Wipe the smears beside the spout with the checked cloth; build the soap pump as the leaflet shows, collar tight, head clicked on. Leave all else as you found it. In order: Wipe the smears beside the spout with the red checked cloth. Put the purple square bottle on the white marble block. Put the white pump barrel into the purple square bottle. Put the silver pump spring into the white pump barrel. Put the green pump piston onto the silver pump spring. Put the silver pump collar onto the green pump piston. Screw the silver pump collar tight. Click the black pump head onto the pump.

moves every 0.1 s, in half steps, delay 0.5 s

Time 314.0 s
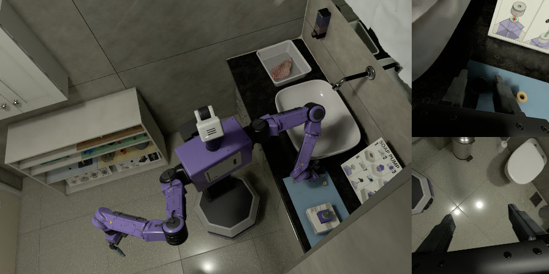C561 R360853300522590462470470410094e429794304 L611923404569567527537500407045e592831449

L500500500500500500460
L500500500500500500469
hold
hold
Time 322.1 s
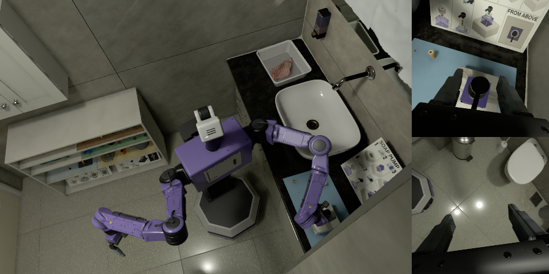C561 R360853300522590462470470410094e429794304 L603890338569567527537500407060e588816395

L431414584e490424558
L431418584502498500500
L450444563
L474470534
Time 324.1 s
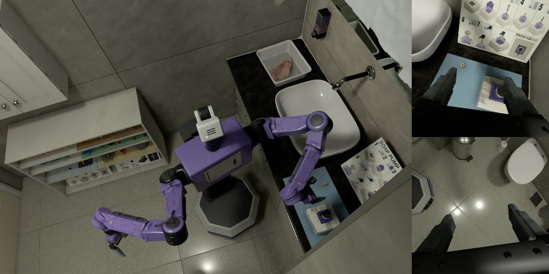C561 R360853300522590462470470410094e429794304 L587860357569567528537500407081e586793411

hold
hold
hold
hold
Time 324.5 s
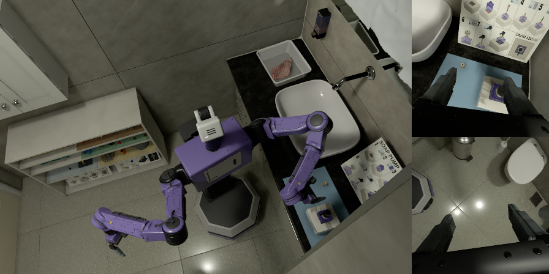C561 R360853300522590462470470410094e429794304 L587860357569567528537500407081e586793411

done
